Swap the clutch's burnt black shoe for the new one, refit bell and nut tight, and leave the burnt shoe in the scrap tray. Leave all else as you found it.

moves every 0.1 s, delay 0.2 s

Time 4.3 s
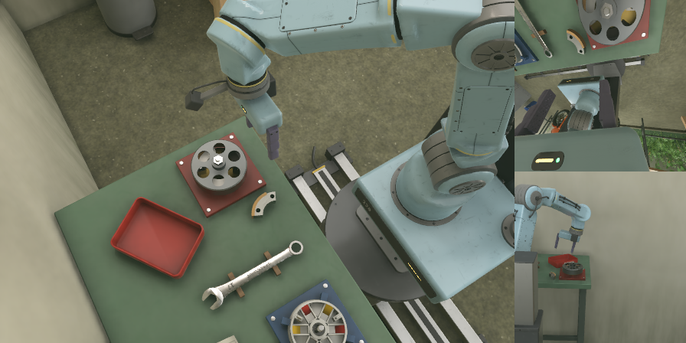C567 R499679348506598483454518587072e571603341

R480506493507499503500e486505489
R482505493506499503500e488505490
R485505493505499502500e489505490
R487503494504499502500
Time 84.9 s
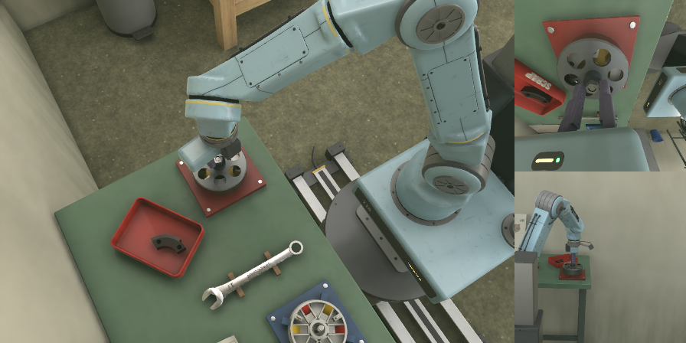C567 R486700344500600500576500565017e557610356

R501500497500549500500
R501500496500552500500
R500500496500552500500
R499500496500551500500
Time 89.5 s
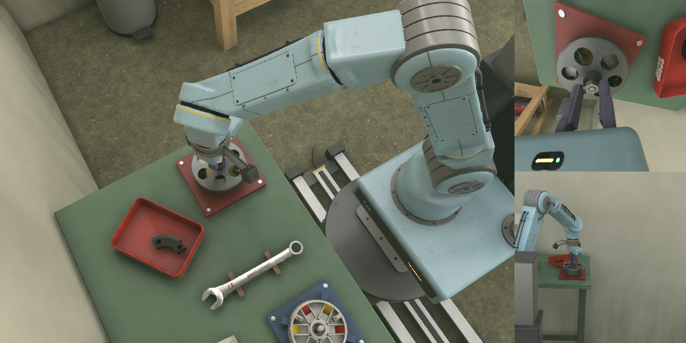C567 R483700340500600500471500404025e555609341

R505500501500449500500
R505500503500448500500
R504500503500448501500
R503500504500448501500
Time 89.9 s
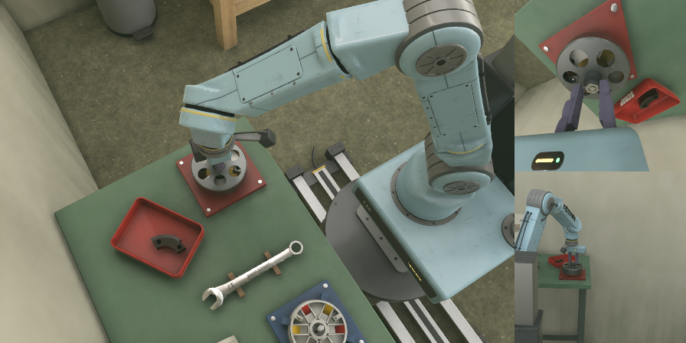C567 R486700340500600500549500413025e557609346

R503500504501448500500
R502500505501448500500
R501500505500449500500
R500500505500449500500
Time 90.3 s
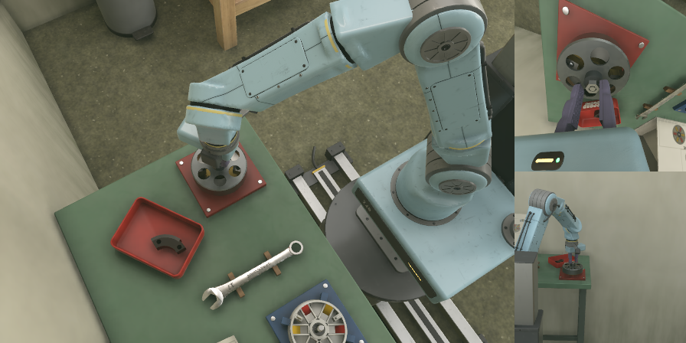C567 R487700342500600500597500475025e558609350

R498500505500449500500
R498500504500452500500
R499500503500469500500
hold
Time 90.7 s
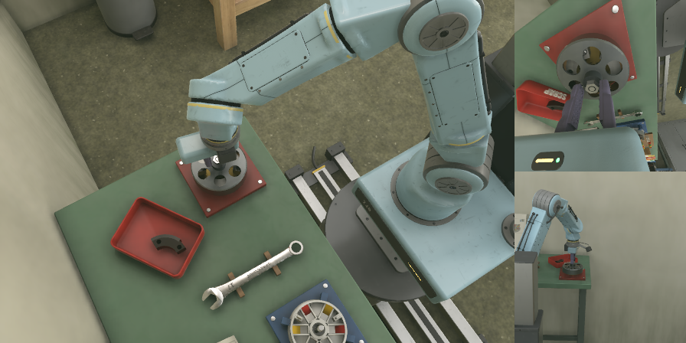C567 R487700344500600500587500550025e557609355

hold
hold
R498500500500492500475
R497500499500489500500
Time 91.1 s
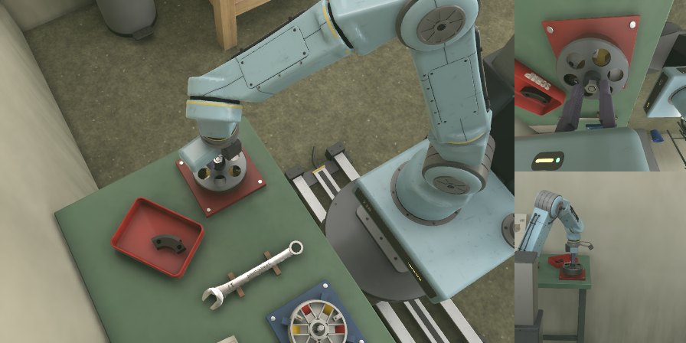C567 R487700344500600500576500565025e557609356

R498500498500511500500
R501500497500538500500
R501500496500550500500
R501500496500552500500
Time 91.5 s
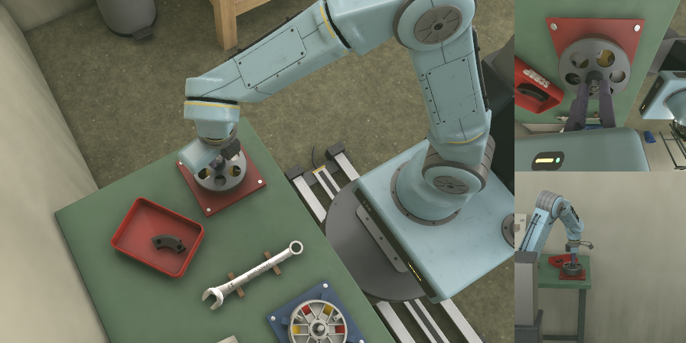C567 R486700344500600500581500558016e557609355

R500500496500552500500
R499500496499553500500
R499500496499552500500
R498500496500551500500
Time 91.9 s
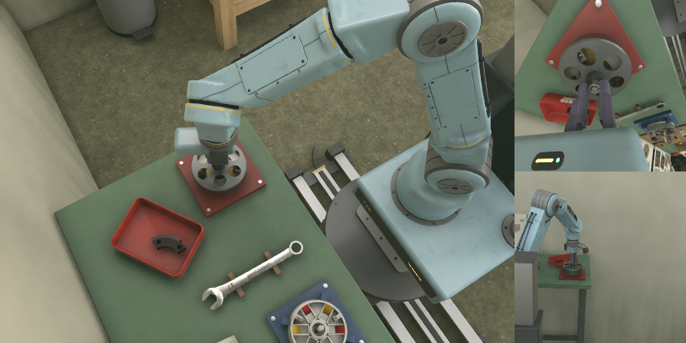C567 R486700342500600500598500482016e557609349

R497500497500552500500e498501493
R497500497499551500500
R496500498499552500500
R496500499500554500500
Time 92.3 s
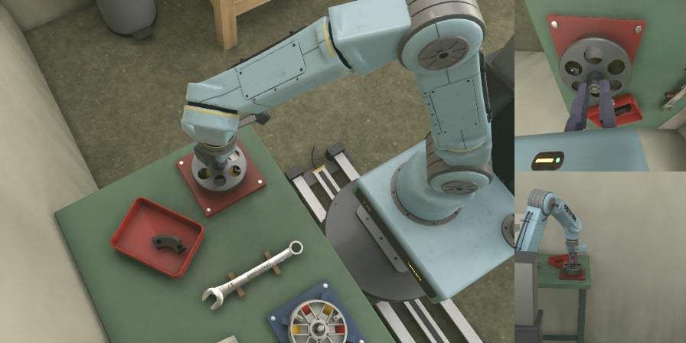C567 R486700341500600500558500418016e557609346

R495500500499555500500
R495500500499555500500
R496500501499555500500
R496500502499555500500
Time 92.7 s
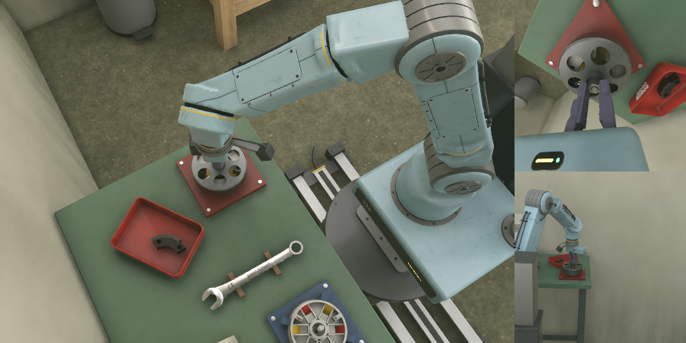C567 R484700340499600500480500402016e556609341

R496500503499555500500
R497500503499555500500
R498500504499554500500
R499500504499554500500
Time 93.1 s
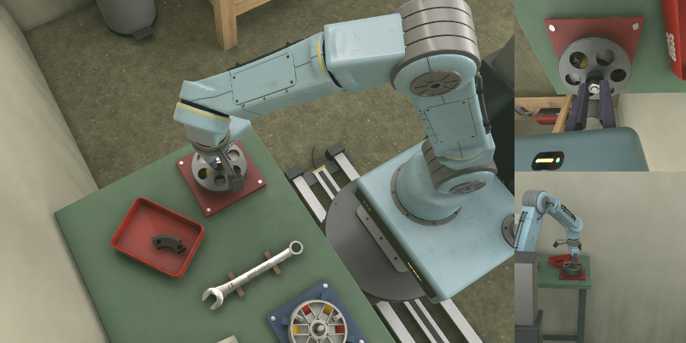C567 R483700341500600500414500450016e555610336

R499500504499555500500
R500500504499555500500
R501500504500556500500
R502500503500556500500
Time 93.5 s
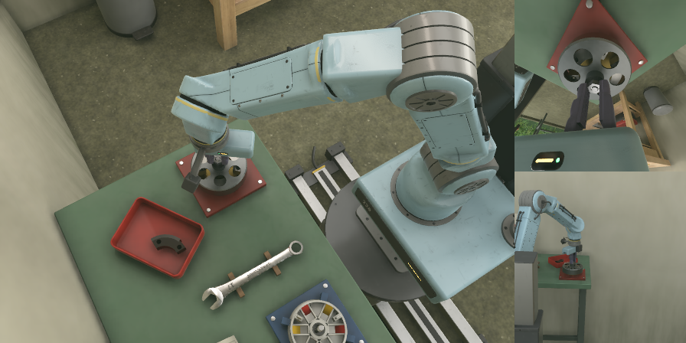C567 R482700343500600500405500530016e554611331

R503500503499558500500
R503500502499545500500
R501500501500522500500
hold
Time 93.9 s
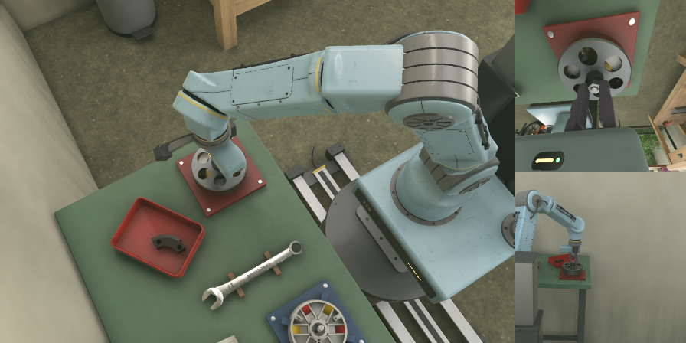C567 R483700344499600500458500591016e554612325

hold
R499500502500500500510
R499500503500496500509
R497500502500476500500
